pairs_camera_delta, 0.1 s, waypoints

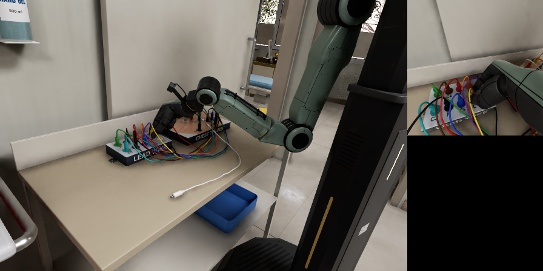R -178 -14 874, -61 78 14, -30 -39 87, 0, tips 18 42 149, 22 69 151, 8 54 76, -14 51 68. Base. Camera 424, 9 -91 -40

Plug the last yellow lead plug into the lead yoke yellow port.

position x=+0 y=+1 z=+0 rotation rx=-0.1 ry=+0.0 rz=+0.0 grip=-1 thumb thumb_x=+2 thumb_y=+11 thumb_z=-3 index index_x=+0 index_y=-8 index_z=-3 middle middle_x=+0 middle_y=+0 middle_z=+0 ring ring_x=+0 ring_y=+0 ring_z=+0 | base forward=+1 left=+0 turn_left=+0.0
